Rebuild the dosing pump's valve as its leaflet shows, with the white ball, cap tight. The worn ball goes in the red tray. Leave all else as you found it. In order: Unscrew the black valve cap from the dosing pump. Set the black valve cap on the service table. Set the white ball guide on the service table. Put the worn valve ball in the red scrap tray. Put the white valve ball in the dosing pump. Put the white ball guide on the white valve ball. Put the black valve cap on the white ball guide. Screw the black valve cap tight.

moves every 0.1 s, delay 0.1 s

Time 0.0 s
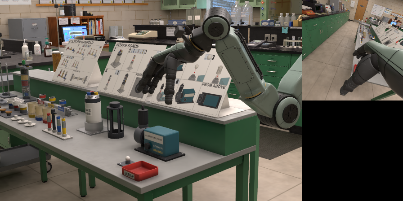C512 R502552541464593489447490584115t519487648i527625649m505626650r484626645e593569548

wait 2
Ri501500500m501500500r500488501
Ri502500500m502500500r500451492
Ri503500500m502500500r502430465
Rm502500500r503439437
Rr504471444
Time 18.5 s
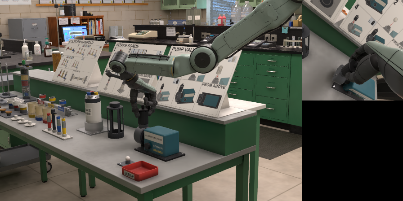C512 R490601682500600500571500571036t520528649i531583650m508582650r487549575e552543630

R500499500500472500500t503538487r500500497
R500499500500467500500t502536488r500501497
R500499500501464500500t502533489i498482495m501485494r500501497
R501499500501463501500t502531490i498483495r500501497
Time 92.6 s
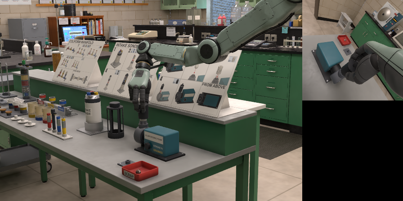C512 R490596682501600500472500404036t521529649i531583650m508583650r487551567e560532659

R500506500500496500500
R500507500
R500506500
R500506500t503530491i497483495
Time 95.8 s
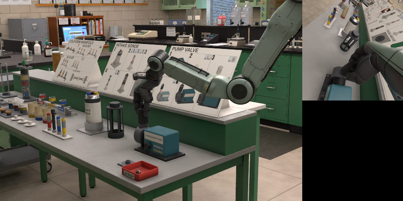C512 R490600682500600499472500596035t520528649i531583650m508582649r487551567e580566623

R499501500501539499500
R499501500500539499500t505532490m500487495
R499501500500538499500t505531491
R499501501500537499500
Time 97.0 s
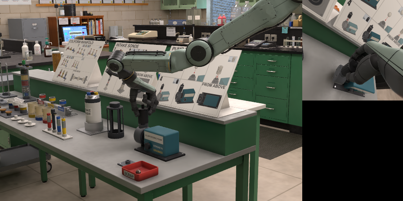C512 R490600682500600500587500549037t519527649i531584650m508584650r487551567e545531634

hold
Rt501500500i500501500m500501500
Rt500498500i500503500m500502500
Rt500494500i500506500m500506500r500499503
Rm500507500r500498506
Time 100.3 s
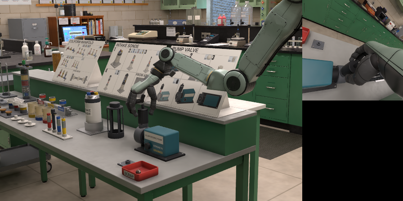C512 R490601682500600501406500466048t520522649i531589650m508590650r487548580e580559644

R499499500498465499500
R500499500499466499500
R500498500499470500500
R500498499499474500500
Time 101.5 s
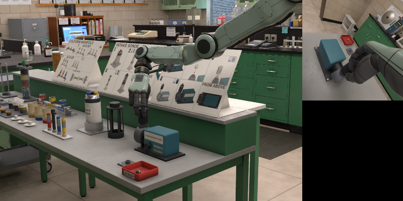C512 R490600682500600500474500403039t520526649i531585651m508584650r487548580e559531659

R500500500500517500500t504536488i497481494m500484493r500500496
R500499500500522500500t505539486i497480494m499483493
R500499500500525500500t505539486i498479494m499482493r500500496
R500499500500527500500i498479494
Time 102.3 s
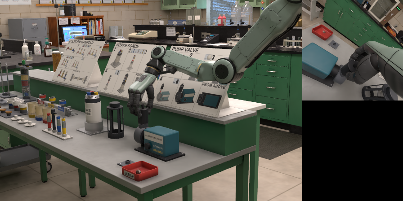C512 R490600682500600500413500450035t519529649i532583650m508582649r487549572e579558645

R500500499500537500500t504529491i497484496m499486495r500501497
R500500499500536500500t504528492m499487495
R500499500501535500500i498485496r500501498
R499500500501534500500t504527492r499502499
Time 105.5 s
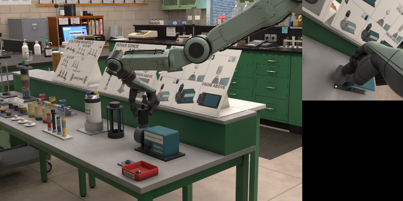C512 R490600682500600500588500547050t519521649i531590650m507590649r486550571e545530634

R500500500500495500500r501499505
R500500500500490500500r501498505
R500500500500483500500r500499503
R500500500500477500500
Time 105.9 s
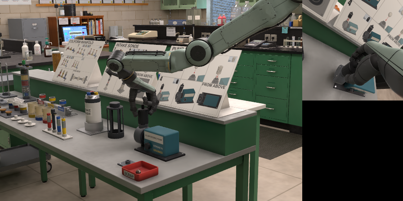C512 R490600682500600500582500557049t519522649i531590650m508590650r487549579e549537632

R501501499500475500500
R501501499500473500500
R500500500501469500500
R501500500501465500500
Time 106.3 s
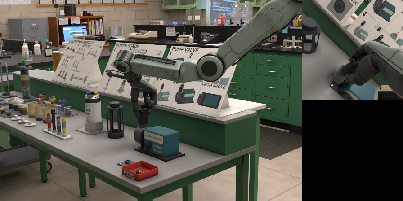C512 R490600682500600499552501585049t519522649i531590650m508590650r487549579e560552626

R501501500500463501500
R501501500500462501500
R500500500500462501500
R500500500500462501500
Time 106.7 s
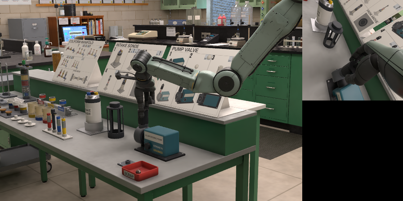C512 R490600682501600499505500600049t519522649i531590650m508590650r487549579e572561624

R500501501500463501500
R500501500500464501500
R500500500500465501500
R500500500499466501500
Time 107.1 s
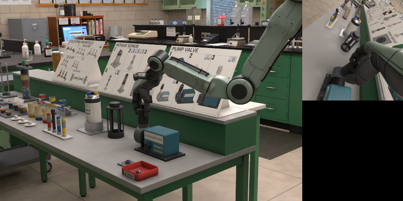C512 R490600682501600500444500583049t519522649i531590650m508590650r487549579e585568625

R500501500499467501500
R500500501499467501500
R500500501499467500500
R500500501499467500500
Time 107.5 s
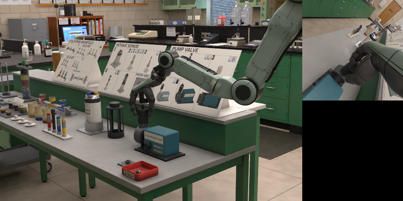C512 R490600682501600501410500544049t519522649i531590650m508590650r487549579e588568630

R500500500499467501500
R500500500498467501500
R499500501498466500500
R499500501499464500500
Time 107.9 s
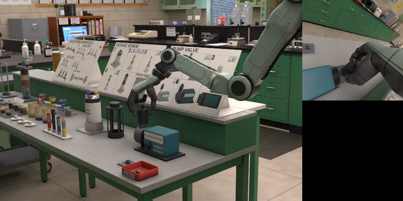C512 R490600682500600501400500494049t519522649i531590650m508590650r487549579e584564638

R500500500499463500500
R500500500499463499500
R500499500499464499500
R500498500498466500500
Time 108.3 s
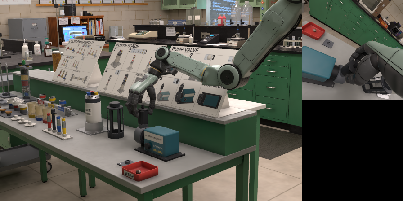C512 R490601682500600501415501447049t519522649i531590650m508590650r487549579e577556647

R500499500498470500500
R500499500499474499500
R500499499500476499500
R500499500500478500500t500502500i500497499m500499500
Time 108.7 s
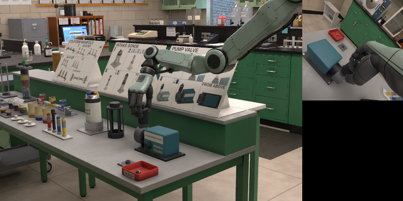C512 R490601682500600499453500412049t519522649i531590650m508590650r487549579e564538657

R500499500500483500500t500505500i500494499m500495500
R500499500500489500500t500509500i500494500m500492500
Rt500510500m500490500
Rt500499500i500499500m500499500
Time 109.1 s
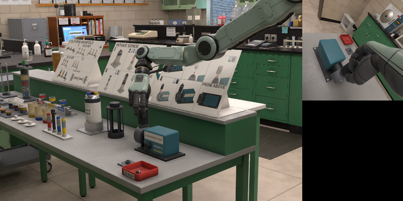C512 R490600682500600499475499403039t519527649i531585650m508585650r487549579e559530660

R500500500500505500500t501512497i499494499m500495498r500500499
R500500500500510500500t502527492i498487497m499488495r500500496
R500500500500517500500t504539486i498482495m499483493
R500500500500523500500t504537487r500500496
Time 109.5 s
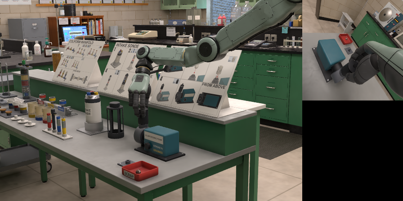C512 R490601682500600500464500407036t519529648i531583650m508584649r487549577e563537658

R500499500500525500500t505538486i498480494m499481493r500500497
R500499499500526500500t505537487r500500497
R499500499501530500500r500501497
R499500499501535500500i497481495m500483494r500501497
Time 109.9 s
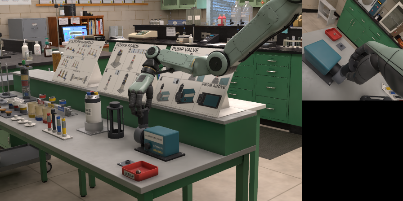C512 R490601682500600499435500424035t519529648i532583650m507583649r487549573e571548653

R500500500500537500500t504535488i497483495m500485494r500501497
R500500500500537500500t504533489m500485495r500501497
R499500499501537500500t504531490i497484496m500486495r500501497
R499500499501536500500r500501498
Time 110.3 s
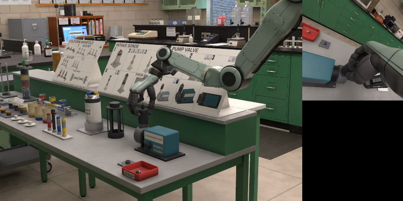C512 R490601682501600499405501470035t519529648i532583650m508583649r487550570e581561642

R499500500501535500500r500501499
R499500500501534500500t504531491i498485496
R499500500501533500500m500487496
R499500500500533500500t504530491
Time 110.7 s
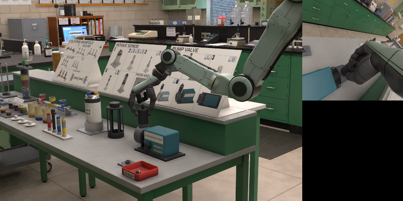C512 R490601682500600499405500530035t519529649i531583650m508583649r487551568e588568630

R499500500500533500500
R499500500501533499500
R499500500501534499500
R499500500501534499500
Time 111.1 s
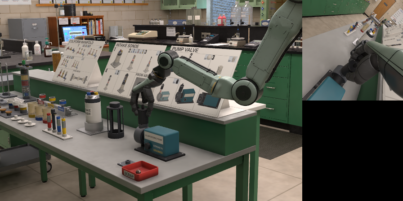C512 R490601682499600499427500568035t519529648i532583650m508583649r487551568e588569626

R499500500500535499500
R499500501500536499500
R499500501500537498500
R499500500500538498500
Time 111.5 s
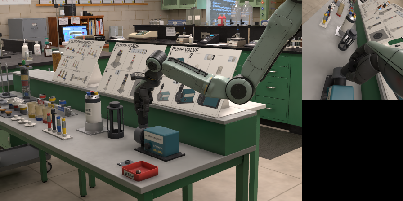C512 R490601682499600499480500598035t519529648i532583650m508583649r487551568e577564623

R499500500500539498500
R499500501500538498500
R499500501500536499500
R500500501500534499500
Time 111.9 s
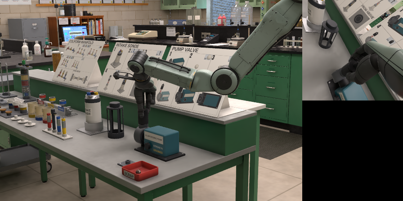C512 R490601682499600500531500595035t518529648i531582650m508583649r487551568e566557625

R500500501499531499500
R500500501499527499500
R500500501499524499500
R500500501499523499500t505524494i498488497m500489497
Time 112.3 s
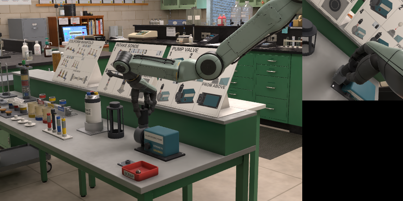C512 R490601682499600501574500567035t518529648i531582650m508583650r487551568e551540630

R500500501499518499500t502509498i499495499m500496499
R500500501499512499500t500499500i500501500m500500499
R500499501499506499500m500501500
Rt501500500i500501500
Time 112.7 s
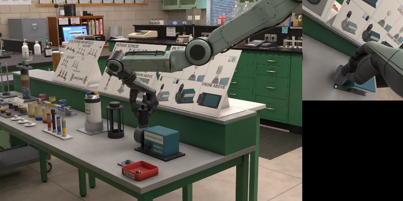C512 R490601682500600501588500548038t517527648i532584650m508584649r487551568e544530634

R500500500499500500500t501500500i500501500m500501500
R501500500t501498500i500503500m500502500
R501500500t501494500i500506500m500506500r500499503
Rt502494500i499505500m500506500r500499506
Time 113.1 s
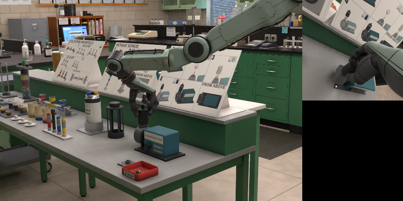C512 R490601682500600500588500547042t517525649i532586650m508586650r487551568e544530634

Rt502497500m500503500r500499506
Rt501500500i499500500r500499507
R500500500500496500500m500499500r500499506
R500500500500491500500t500501500m500499500r500499505
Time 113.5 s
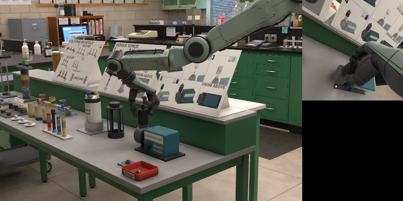C512 R490601682500600500588500548050t519521649i531590650m508591650r487550576e545531634

R500500500500484500500
R500500500500478500500
R501500499500475500500
R501500499501474500500
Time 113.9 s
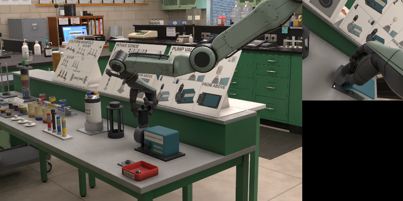C512 R490601682500600499571500570049t519522649i531589650m508590650r487549579e553544629

R501501500501470500500
R500501500500466500500
R500501500500463501500
R501500500500462501500
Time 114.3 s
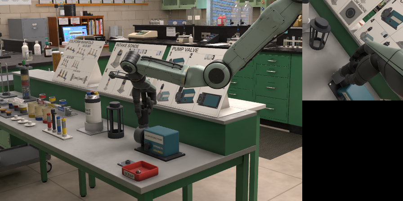C512 R490601682501600499530500595049t519522649i531589650m508590650r487549579e567558624

R501500500500461501500
R500500500500462501500
R500501500500463501500
R500501500500464501500
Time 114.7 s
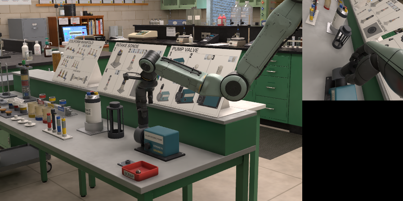C512 R490600682501600500471501596049t519522649i531589650m508590650r487549579e581566623

R500500500500465501500
R500500500500466501500
R500501501499467501500
R500501501499467501500
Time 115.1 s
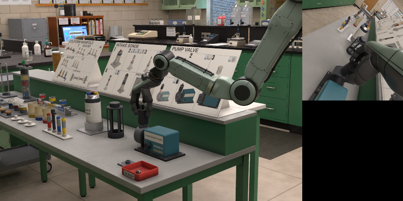C512 R490601682501600501426500567049t519522649i531589650m508590650r487549579e588569626

R500500500499467501500
R500500500499467500500
R499500501499467500500
R499500501498467500500
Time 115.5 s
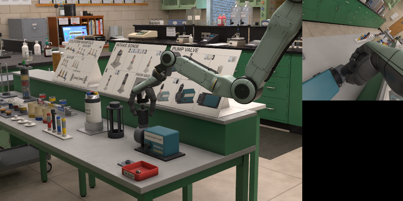C512 R490601682501600501404500528049t519522649i531589650m508590650r487549579e588568631

R500500500498466500500
R500500500498464500500
R500500500499462500500
R500499500499463500500
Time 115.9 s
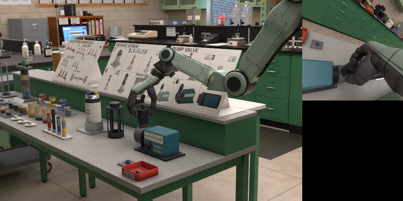C512 R490601682500600501405501468049t519522649i531589650m508590650r487549579e581560643

R500499501498465500500
R500499500498465499500
R500499500499469499500
R500499500499474500500
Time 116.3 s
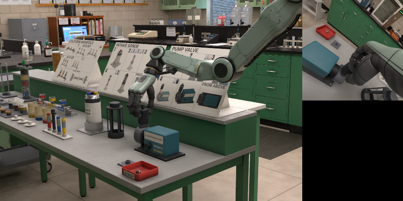C512 R490601682500600500435500424049t519522649i531589650m508590650r487549579e570546654

R500499499500476500500
R500499499500477500500t500501500i500499500m500499500
R500499500500482499500t500504500i500495500m500496500
R500499501500488499500t500508500i500492500m500492500
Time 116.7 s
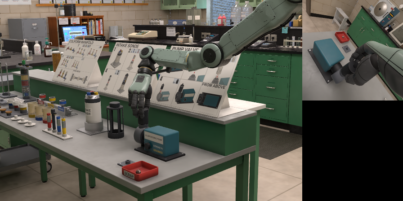C512 R490601682500600500467500406048t519522649i531589650m508589650r487549579e560533659

R500500500500494500500t500510500i500495500m500494500
Rt500504500i500499500m500495500
R500499500500503500500t501510498i499494499m500496498r500500499
R500500500500509500500t502524493i499487496m500489495r500500496
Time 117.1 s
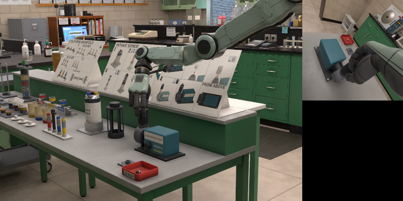C512 R490601682500600500474500403039t519526649i531585650m508584650r487549579e559531659

R500500500500516500500t504538487i498480494m499483493
R500499500500522500500m499483493r500500496
R500499500500525500500t504538487i497480495m499481494r500500497
R500499500500526500500r500500497
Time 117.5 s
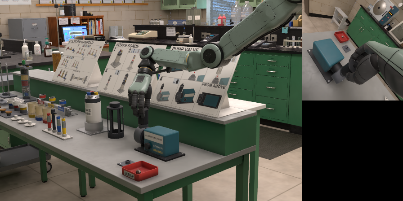C512 R490601682501600500449500414036t519529648i531583650m508584649r487549575e568544655

R500499500500529500500r500501497
R500500500500534500500
R500500500501536500500t504534489i498482495m500484494r500501497
R500500500501537500500t503532489i498483495m500485494r500501497
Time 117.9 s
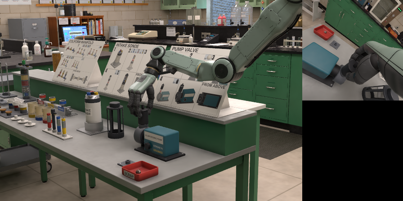C512 R490601682501600499415500448036t519528649i531583650m508583650r487550571e579557646

R500500500500538500500t503531491i498484496r500501497
R500500500500537500500t503530491i498485496m499486495r500501498
R500500500501535500500
R500500500501534500500t503529491
